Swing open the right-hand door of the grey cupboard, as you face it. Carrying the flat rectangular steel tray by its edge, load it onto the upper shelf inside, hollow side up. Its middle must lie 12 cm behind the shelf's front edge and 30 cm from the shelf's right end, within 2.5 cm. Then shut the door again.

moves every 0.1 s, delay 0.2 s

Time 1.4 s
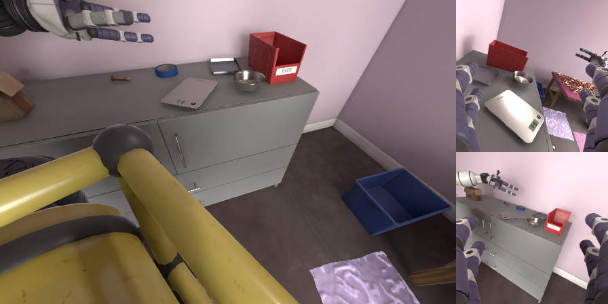C547 R615513311428507569567482572201t529383735i529616735m471616735r471384735e664606190 L430519405598507518520463409202t529617735i529383735m471383735r471617735e296538287

hold
R500498500 L500498500e499504502
R499492499e500492498 L499493499e497510505
R499484499e499484497 L499486499e496510507
R499478499e499476497 L499479499e495505509
R500475500500500499500e499472497 L500475499e496498510
R500473500e499471498 L500473500e497494509
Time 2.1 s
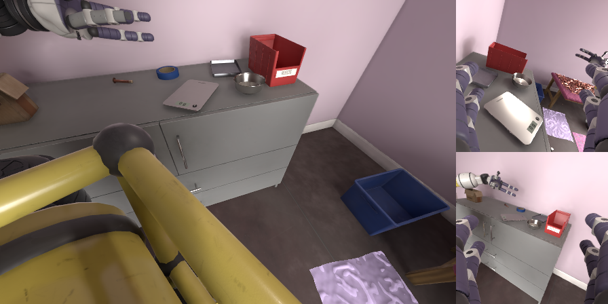C547 R615511311428506569567482572201t529383735i529616735m471616735r471384735e665607191 L431518405598506519520463409202t529617735i529383735m471383735r471617735e296546289

R500476500e498474497 L500475500e497490507
R500477500e498475497 L500476500e498488506
R500479500e498478496 L500479500e498488504
R500479500e498478497 L500479500e498488504
R500480500e498479497 L500480501e498487504
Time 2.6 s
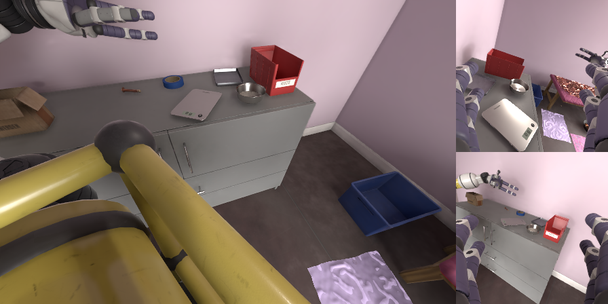C547 R618511314428507569567482572201t529383735i529616735m471616735r471384735e667605193 L434517408598507518520463409202t529617735i529383735m471383735r471617735e297554297

R500480500e498479497 L500480500e498486503
R501481500e498479497 L500481500e499486503
R501480501e498478497 L501479500e499486503
R500479500e498477498 L501478500e499484504
R500479500e498477497 L501479501e499483504
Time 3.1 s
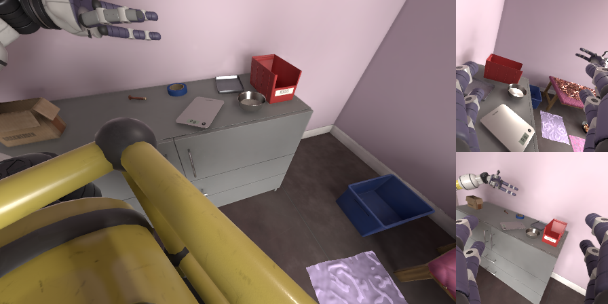C547 R621512317428507569567482572201t529383735i529616735m471616735r471384735e668604194 L436518411598507518520463409202t529617735i529383735m471383735r471617735e298559302

R501479501e499477497 L500479501e499484503
R501480501e499478497 L500480501e499485503
R500486500e498483496 L500486500e499487501
R500493501e498491496 L501492500e500494501
L500497500
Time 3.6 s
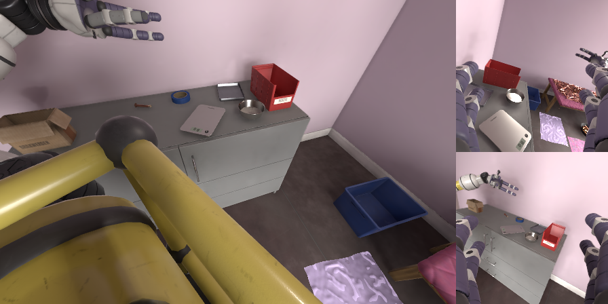C547 R622513318428507569567482572201t529383735i529616735m471616735r471384735e669605195 L438519413598507518520464409202t529617735i529383735m471383735r471617735e299563305

R501501501499500501500 L500500501
hold
R500499499
hold
L500500500
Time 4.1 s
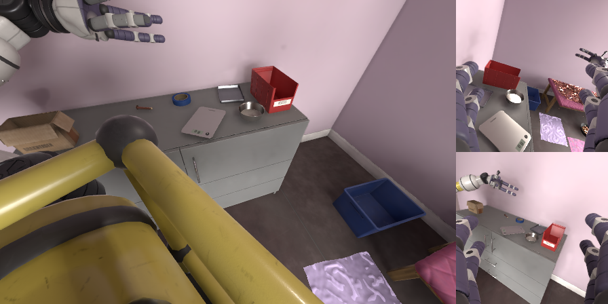C547 R623515319428507569567483572201t529383735i529616735m471616735r471384735e669605194 L438521413598507518520463409202t529617735i529383735m471383735r471617735e299564306

L502501499500500501500
L504502498501501502500
L508503498501502503500e502500510
L511505497501504505500e503498515
L514507496501505507500e503495517
R500500500 L515510496502505508500e504492518
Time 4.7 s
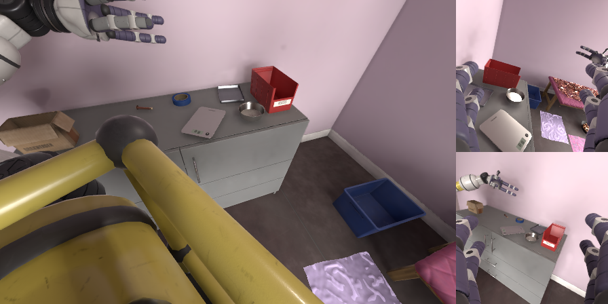C547 R623515319428507569567483572201t529383735i529616735m471616735r471384735e669605194 L441522412598510517519465408202t529617735i529383735m471383735r471617735e300563309

L517511496502505509500e505493521
L518513496502505511500e507494526
L520515496503506512500e509494530
L520517496503506513500e511491532
L519518498503506514500e512490533
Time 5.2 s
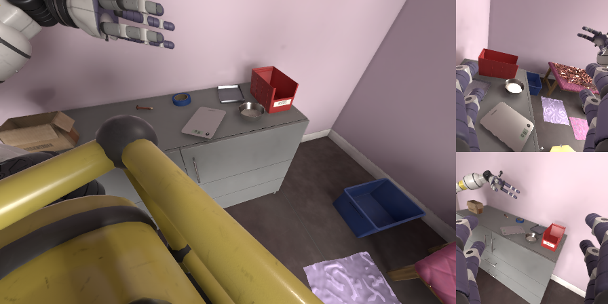C547 R622515319428507569567483572201t529383735i529616735m471616735r471384735e669605194 L449529410596526509516471406202t529617735i529383735m471383735r471617735e303560321

L518519499503506515500e515490537
L518520501504505516500e516491537
L517519504504504516500e518492538
L515519505504504516500e520493539
L514518508504503516500e522496540
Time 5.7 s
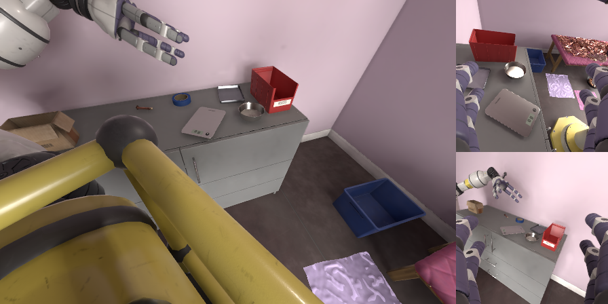C547 R622515319428507569567483572201t529383735i529616735m471616735r471384735e669605194 L458540409587549502513481403202t529617735i529383735m471383735r471617735e310555339

L513517511505502515500
L512515512505501515500
L511514514505500515500
L510511516506499514500
L510509517506498513500
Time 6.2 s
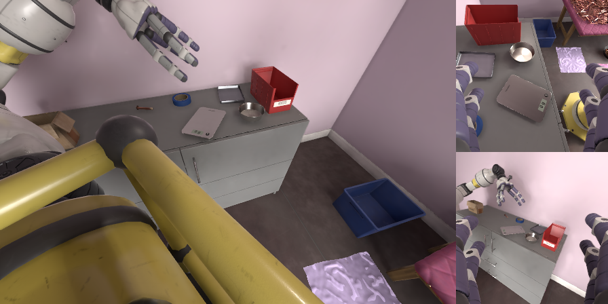C547 R622515319428507569567483572201t529383735i529616735m471616735r471384735e669605194 L464550414571571503512492401202t529617735i529383735m471383735r471617735e322553358

L509507517505497512500
L509506517505497511500
L509504517505496510500
L508502516505496509500
L507501516505495508500e527504525
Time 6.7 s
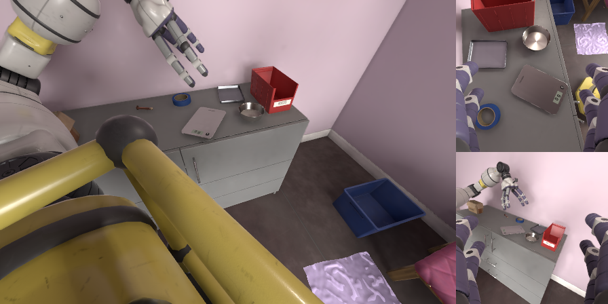C547 R622515319428507569567483572201t529383735i529616735m471616735r471384735e669605194 L467555423556582511516503401202t529617735i529383735m471383735r471617735e334553371

L506500515505495507500e526506524
L506500513504495506500
L506499511504496505500
L505499509503497504500
L504499508503497504500e517504513
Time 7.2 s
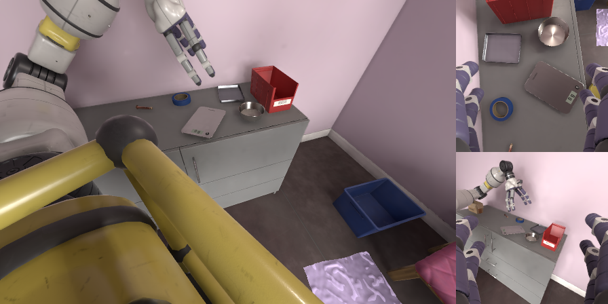C547 R622515319428507569567483572201t529383735i529616735m471616735r471384735e669605194 L470555431543588522523513403202t529617735i529383735m471383735r471617735e346555383

L503500507502497503500e515505512
L503500505502497502500e512503510
L502499504e507501505
L501499502501499501500
hold
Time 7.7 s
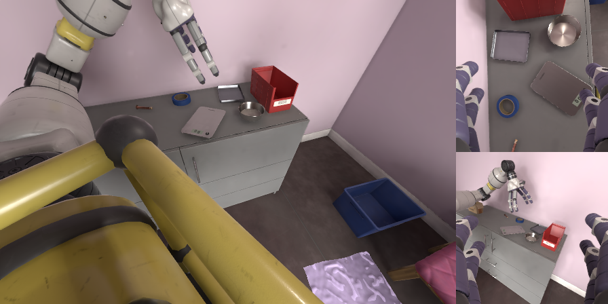C547 R622515319428507569567483572201t529383735i529616735m471616735r471384735e669605194 L472555436537589528527519406202t529617735i529383735m471383735r471617735e355557389

hold
hold
hold
R491507501t500507500i500493500m500493500r500507500 L501502501500500501500t500493500i500507500m500507500r500493500
R481514502499501499500t500512500i500488500m500488500r500512500 L503504502t500488500i500512500m500512500r500488500
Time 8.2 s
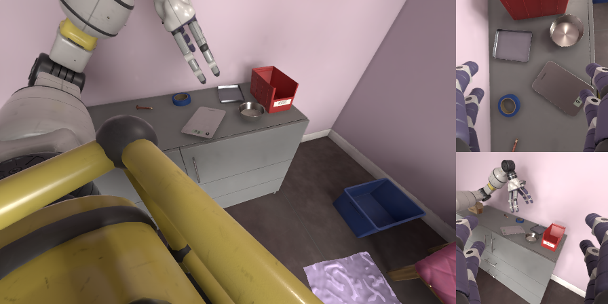C547 R622515319428507569567483572201t529383735i529616735m471616735r471384735e669605194 L472554436536589529528519406202t529617735i529383735m471383735r471617735e356557390

R469522505498501499500t500511500i500489500m500489500r500511500 L505506503500500502500t500489500i500512500m500512500r500488500
R462525505498501499500t500508499i500489499m500489499r500511499 L505506503501500503500t500492500i500511500m500511500r500489500
R457531505497501499500t500506500i500489500m500489500r500511500 L506507503501500503500t500494500i500511500m500511500r500489500
R455532505497501499500t500505500i500489500m500489500r500511500 L507508504501500504500t500495500i500511500m500511500r500489500
R456531506497500499500t500506500i500488500m500488500r500512500 L508509505501500504500t500494500i500511500m500511500r500489500
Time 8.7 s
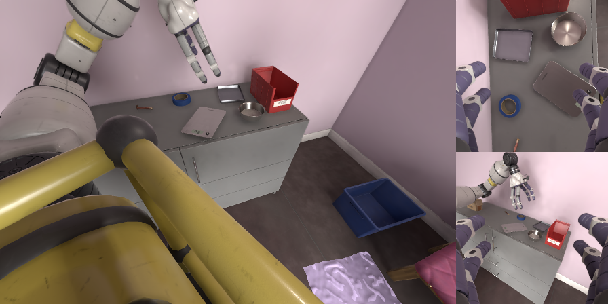C547 R606526321429511570568484571174t529399734i529599735m471599735r471402735e667611192 L474557437533590529527521406175t529602735i529401735m471401735r471599735e359558392

R455532506497500499500t500507500i500489500m500489500r500511500 L509510505501500504500t500493500i500511500m500511500r500489500
R455533506497500498500t500508500i500489500m500489500r500511500 L509511506501500505500t500492500i500511500m500511500r500489500
R454532505497500498500t500509500i500488500m500488500r500512500 L510511506501500505500t500492500i500511500m500511500r500489500
R455532506497500499500t500509500i500488500m500488500r500512500 L512513507501500505500t500491500i500511500m500511500r500489500e516499508
R454532505497500499500t500509500i500488500m500488500r500512500e494508503 L511513506501500506500t500491500i500512500m500511500r500489500e512495506
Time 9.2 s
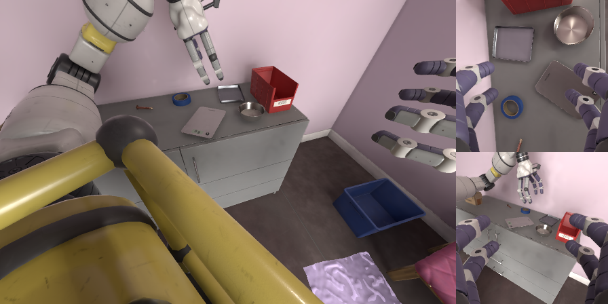C547 R583543324431516571569486571146t529410735i529582735m471582735r471419735e663619191 L478563441525592530525524406147t529590735i529418735m471418735r471582735e367559396

R454532506497500498500t500509500i500488500m500488500r500512500e490512510 L511513507502500506500t500491500i500512500m500512500r500489500e512495506
R455532506497500498500t500510500i500488500m500488500r500512500 L511513506502500505500t500491500i500512500m500512500r500488500e510495505
R454532506496500499500t500510500i500488500m500488500r500512500 L510514507501500504500t500490500i500512500m500512500r500488500e509495504
R454532505496501499500t500510500i500488500m500488500r500512500 L510513506501500504500t500490500i500512500m500512500r500488500e508497504
R456531505497501498500t500510500i500488500m500488500r500512500 L510513506501501504500t500490500i500512500m500512500r500488500e509499504
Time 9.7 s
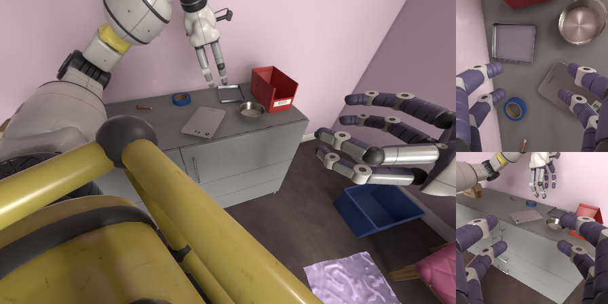C547 R559560328432522570570489571112t529425735i529563735m471563735r471437735e658626196 L484570444516594531522528406114t529576735i529436735m471435735r471565735e374557399

R455532506497500498500t500511500i500488500m500488500r500512500 L510514506502501504500t500489500i500512500m500512500r500488500e509498504
R454532507496500498500t500512500i500488500m500488500r500512500e491507512 L510514506501500504500t500489500i500512500m500512500r500488500e508494503
R454532506496501499500t500512500i500488500m500488500r500512500e480515522 L510514505501500504500t500488500i500512500m500512500r500488500
R455531505497501498500t500512500i500488500m500488500r500512500e474520524 L510514506501500503500t500488500i500513500m500513500r500487500e510500504
R452534506496500498500t500512500i500488500m500488500r500512500 L509517506501501503500t500488500i500513500m500513500r500487500
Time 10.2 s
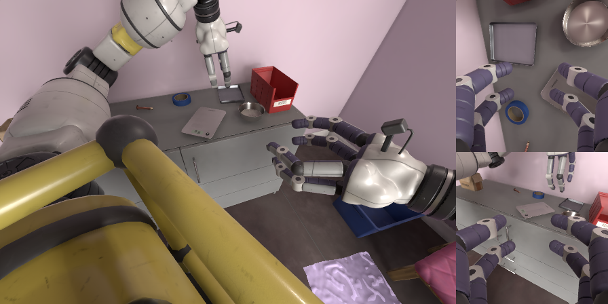C547 R536577331435527571571491569077t529443735i529545735m471545735r471455735e650632205 L489577447509594533519531407079t529558735i529453735m471453735r471547735e380555402

R455530507497501499500t500512500i500488500m500488500r500512500 L509513506502501503500t500487500i500513500m500513500r500487500
R454532505496501499500t500512500i500495500m500495500r500506500 L510513504502500503500t500487500i500513500m500513500r500487500e508498503
R455533506496501498500t500512500i500495500m500495500r500506500 L509516506501500503500t500487500i500506500m500506500r500494500
R454533506496500498500t500512500i500497500m500497500r500503500 L508515506501500503500t500487500i500506500m500506500r500494500e506495503
R455533506496501498500t500502499i500494499m500494499r500505499 L508515505501501503500t500487500r500496500
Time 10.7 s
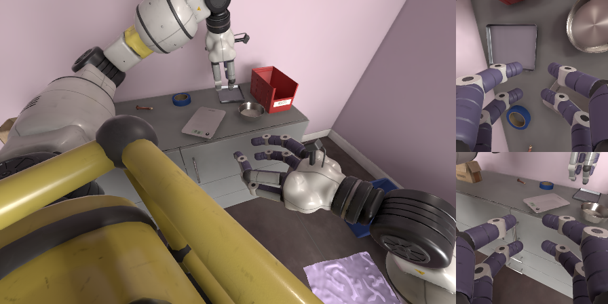C547 R515593334436532570572493569046t529460735i529532735m471532735r471468735e637641214 L493585450503594534517533407043t529540735i529471735m471471735r471530735e384556403

R457534507496501499500t500507498i500486496m500486496r500513496 L509514504501501502500t500496498i500509497m500509497r500491497
R458536508496501498500t500503499i500497499m500497499r500503499 L507513504501500502500t500495500i500501500m500502500r500498500
R461539509496501498500t500508499i500493498m500493498r500507498e465519510 L506513505501500502500
R465542511496501498500t500501501i500507502m500507502r500493502 L507511504i500497501
R469545512496501498500 L506510503500500501500t500499500
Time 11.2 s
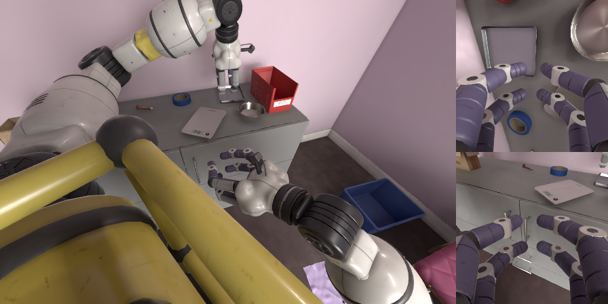C547 R490612338439539569573496568025t529472733i529523733m471523733r471477733e617651224 L497592453498594535515535407024t529526735i529476734m471477734r471523734e390555405

R475548514496501498500 L505509503501500501500m500499500
R481549513496502498500 L504508503501500501500
R486549514496502499500e482514494 L503507502501500501500
R490544513496501499500e486511494 L502505501
R495535511497501499500e491507496 L502504501
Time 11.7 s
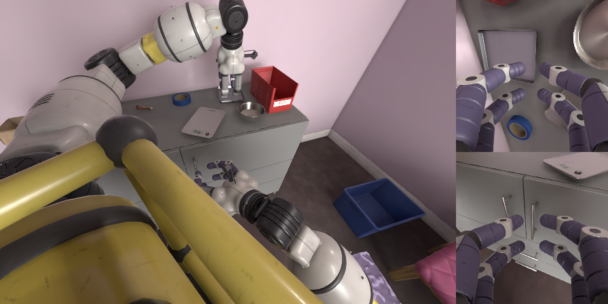C547 R478637344442545568575498566031t529472734i529528734m471528734r471472734e605659223 L499597455495593535514536408024t529525735i529475734m471475735r471524735e393557406

R498522508498501499500e495503498 L502503501500501500500
R500512503e497501499
R501505501e499500500
Re500500501
hold
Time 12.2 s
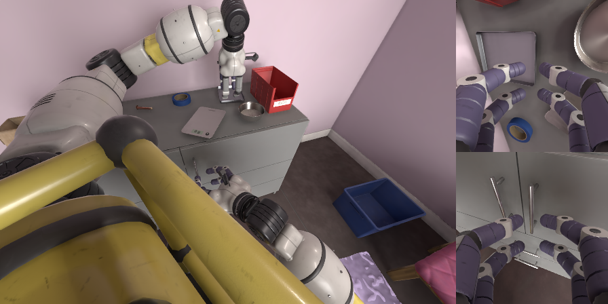C547 R476647348443548566576500565031t529472734i529528734m471528734r471472734e602661221 L500598455495593535513536408024t529525735i529475734m471475735r471524735e394557406

R499500502 L500501501
R494504507t500503499i500496499m500496499r500504499 L499507502
R488509514t500499500i500501500m500501500r500499500 L499515505
R483512520t500502499i500497499m500497499r500504499 L498523508500499501500
R482511521499500500500t500499501i500501501m500501501r500499501 L499525509
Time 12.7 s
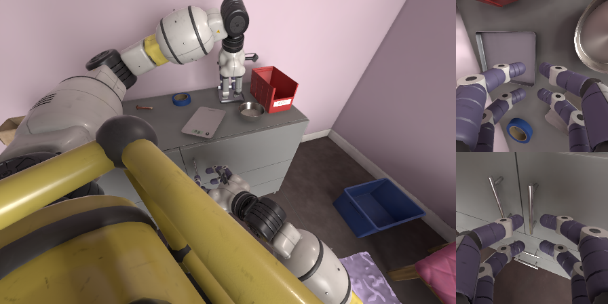C547 R474649351443548566576500565028t529473734i529527734m471527734r471473734e600661224 L500601456495593535513536408024t529525735i529475734m471475735r471524735e393558406

R484508519 L500523507
R486503516t500503501i500497501m500497501r500503501e484498511 L499520504
R488501514t500504500i500495500m500495500r500505500e485498509 L500515502
R489500512501500500500t500505500i500495500m500495500r500505500e488498508 L499511501
R494500507t500505500i500495500m500495500r500506500e493499505 L499508500
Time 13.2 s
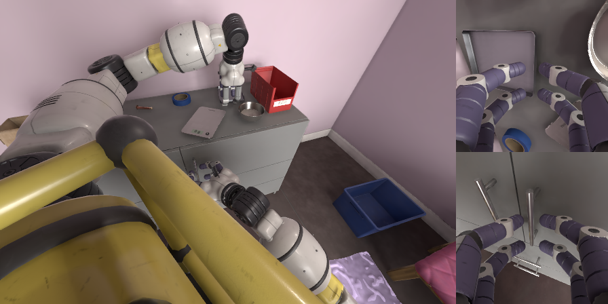C547 R466653360443549565575501566024t529475735i529525735m471525735r471476735e592659231 L499612459494593535514536408024t529525735i529475734m471475735r471524735e393562406

R498500502t500505500i500495500m500495500r500505500e497501501
Rt500505500i500495500m500495500r500505500e499501499
Rt500505500i500495500m500495500r500506500 Lt500504501r500501500
Rt500505500i500495500m500495500r500505500 Lt500504502
Rt500505500i500495500m500495500r500506500 Lt500505502
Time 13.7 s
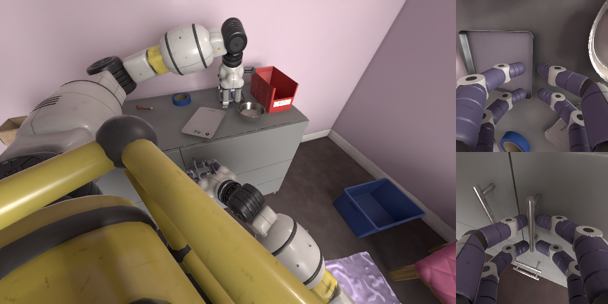C547 R464653362443549566575500566009t529483735i529518735m471518735r471483735e590659232 L499613459495593535514536408021t529522734i529475734m471475735r471524735e392562406

Rt500505500i500495500m500495500r500506500 Lr500502500
Rt500505500i500495500m500495500 Lr500501500
Rt500503498i500494497m500494497r500506497 Lt500499502i500505500m500505500r500496500
Rt500510495i500485492m500484492r500516492 Lt500498501
Rt500517491i500475487m500475487r500526486 Lt500497501m500506500
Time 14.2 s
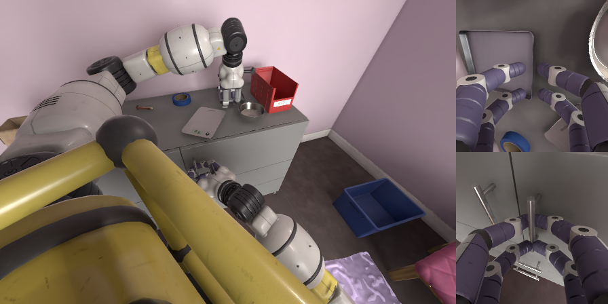C547 R464653362443549566575500566000t529488735i529512735m471512735r471489735e590659232 L499613459495593535514536408021t529522734i529475734m471475735r471525734e391562406

Rt500518491i500474487m500476487r500527486 Lt500496500i500505500m500506500r500495500
Ri500476488m500475487 Lt500496501i500505500m500506500r500495500
Lt500497501i500505500m500506500r500495500
Lt500497501i500505500m500506500r500495500
Lt500496500i500505500m500506499r500495500
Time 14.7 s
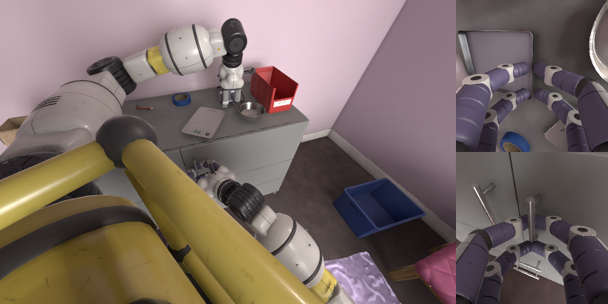C547 R464653362443550565575500566000t530491733i529508732m471509733r471491734e590659233 L499614459495593535514536408005t529514734i529484734m471485735r471517734e391562406

Lt500501500i500505500m500501499r500495500
L500502501t500501500i500500499r500499500
L500503501t500493497i500511495m500512495r500490495
L500504500t500485494i500521490m500523490r500480490
Lt500479491i500529486m500532485r500472486
Lt500481491i500529486
